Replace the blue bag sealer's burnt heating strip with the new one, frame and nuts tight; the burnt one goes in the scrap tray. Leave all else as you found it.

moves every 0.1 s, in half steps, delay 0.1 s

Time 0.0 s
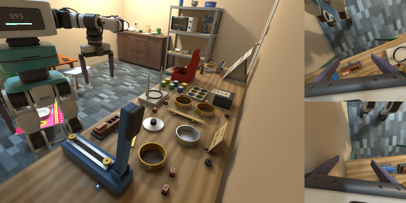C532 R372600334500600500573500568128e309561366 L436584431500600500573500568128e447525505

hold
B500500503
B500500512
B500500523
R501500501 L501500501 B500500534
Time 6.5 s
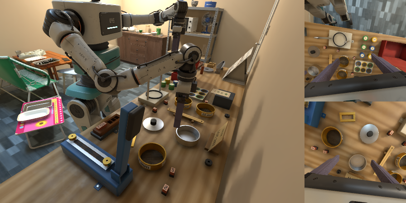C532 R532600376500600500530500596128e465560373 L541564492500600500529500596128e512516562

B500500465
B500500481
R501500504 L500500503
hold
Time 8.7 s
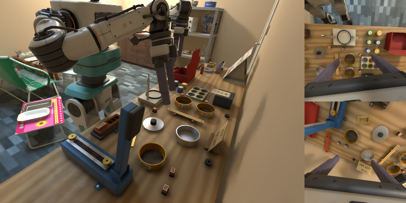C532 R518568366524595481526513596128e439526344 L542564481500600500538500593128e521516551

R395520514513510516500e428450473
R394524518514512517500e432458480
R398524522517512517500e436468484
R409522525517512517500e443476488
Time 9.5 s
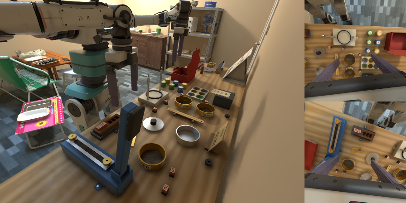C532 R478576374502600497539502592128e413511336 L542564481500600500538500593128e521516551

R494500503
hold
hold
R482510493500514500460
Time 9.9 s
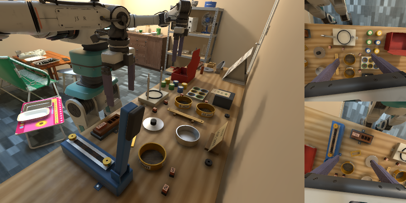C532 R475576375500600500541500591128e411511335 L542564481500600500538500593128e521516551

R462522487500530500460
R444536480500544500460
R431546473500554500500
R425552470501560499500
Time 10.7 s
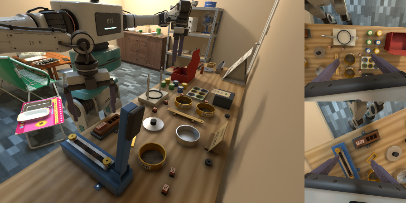C532 R448594365500600501592499539123e380521338 L542564481500600500538500593128e521516551

R424552471500562500460
R432548474500560500460e423510548
R439544478500556500460e439510543
R456544484499536501460e463502528
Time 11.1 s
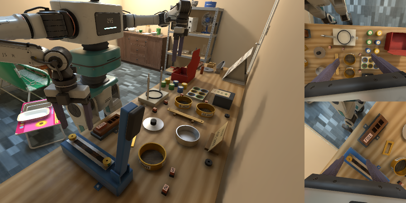C532 R432606359501600501600499493088e360523347 L542564481500600500538500593128e521516551

R473546490499514501460e486498511
R489538494
R496526499
R499514501500500500467
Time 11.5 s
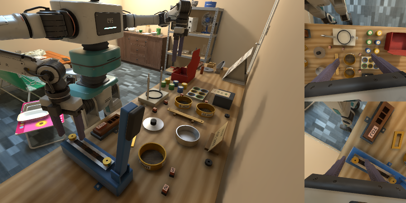C532 R427615357500600500598500481067e355524351 L542564481500600500538500593128e521516551

hold
hold
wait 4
R501500499
R501502499
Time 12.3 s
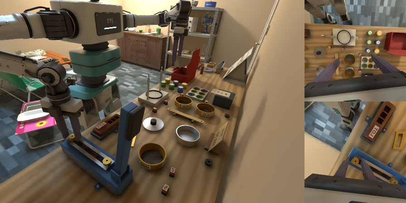C532 R427616357500600500598500481045e356523351 L542564481500600500538500593128e521516551

R503504500
hold
hold
R499498499500500500471
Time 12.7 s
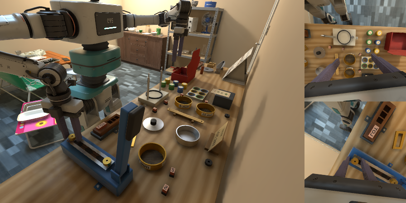C532 R427616357500600500598500481045e356523350 L542564481500600500538500593128e521516551

hold
hold
R500500500500492500500
R500500500500458500500
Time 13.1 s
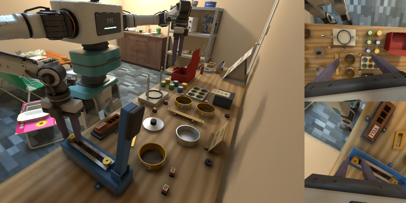C532 R427616357500600500598500482045e356523350 L542564481500600500538500593128e521516551

R500500500500420500500
R500500500500402500500e501496499
R500500500500400500500
R500500500500400500500
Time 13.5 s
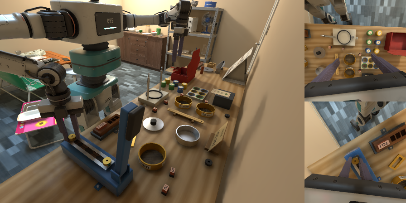C532 R427616357500600500591500541028e357522350 L542565481500600500538500593128e521516551

R500500500500398500500e503498500
R499500499500400500500
R499500499500400500500
R499500499499398501500
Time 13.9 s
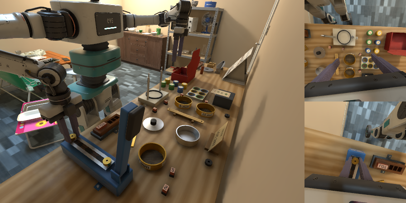C532 R427616357500600500537500593028e357521350 L542564481500600500538500593128e521516551

R499500499500400500500e500498497
R499500499499400499500
R499500499499398499500
R499500499499400501500e501498496
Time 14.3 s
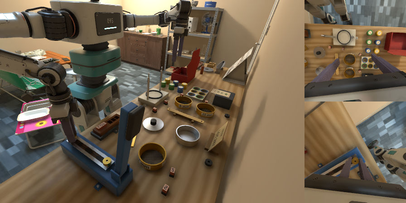C532 R427616357501600500461500592028e358520349 L542564481500600500538500593128e521516551

R500500497499400501500
R500500497499398499500
R500500497499398499500
R500500497499400499500e500498500
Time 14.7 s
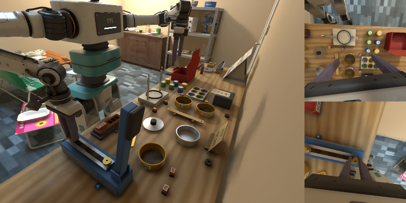C532 R427616357500600500408500538028e358519349 L542564481500600500538500593128e521516551

R500500497499400499500
R500500497499400499500
R500500497499400499500e500498500
R500500497499398499500
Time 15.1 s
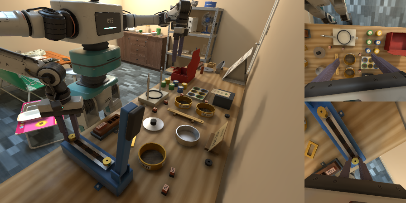C532 R427616357500600500407500463028e359517349 L542564481500600500538500593128e521516551

R500500497499398499500
R500500497499400499500e500498500
R501500499499406499500
R501500499499442499500
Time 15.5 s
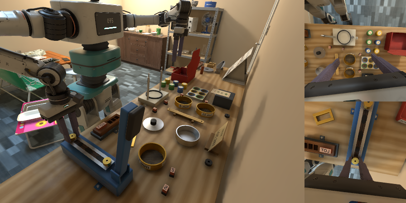C532 R427616357500600500459500409028e359517349 L542564481500600500538500593128e521516551

R501500499500480500500
hold
hold
R501500499500500500510
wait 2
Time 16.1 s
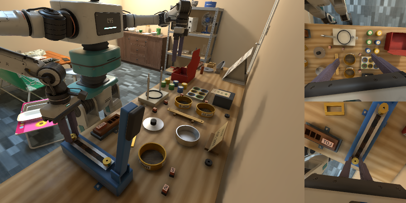C532 R427616357500600500475500403028e359517348 L542564481500600500538500593128e521516551

hold
hold
hold
R499500501500508500500
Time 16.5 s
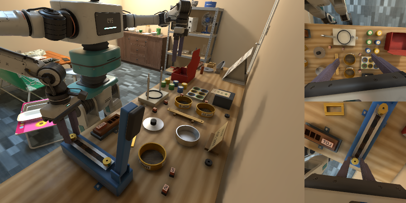C532 R427616357500600500475500403038e359517348 L542564481500600500538500593128e521516551

R500500500500544500500
R500500500500582500500
R500500500500598500500e491508503
R500500500500602500500
